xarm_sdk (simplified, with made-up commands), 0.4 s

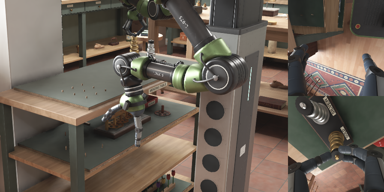R 657 -554 148, 0 0 -100, 52 86 0, 16, tips 0 -17 127, 12 13 129, -12 18 130. L 175 216 -8, 39 -2 -92, -92 5 -39, 126, tips 0 75 145, 12 -74 147, -12 -74 147. Base. Camera -633 1327 565, 52 -80 -31, -83 -55 3
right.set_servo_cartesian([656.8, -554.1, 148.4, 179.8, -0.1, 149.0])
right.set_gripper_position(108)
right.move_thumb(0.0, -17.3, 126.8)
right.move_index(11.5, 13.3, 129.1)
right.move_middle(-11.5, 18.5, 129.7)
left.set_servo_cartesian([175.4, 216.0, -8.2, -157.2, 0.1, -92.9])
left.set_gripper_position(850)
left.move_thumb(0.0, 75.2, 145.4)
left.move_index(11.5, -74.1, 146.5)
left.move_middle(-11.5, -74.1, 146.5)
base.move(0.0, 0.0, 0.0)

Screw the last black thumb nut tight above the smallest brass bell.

right.set_servo_cartesian([657.4, -554.1, 148.2, 179.8, -0.2, 152.1])
right.set_gripper_position(8)
right.move_thumb(0.0, -2.6, 117.9)
right.move_index(11.5, 2.0, 123.1)
right.move_middle(-11.5, 3.5, 122.7)
left.set_servo_cartesian([175.7, 215.5, -8.1, -157.3, 0.0, -92.9])
base.move(0.2, -0.2, 0.0)
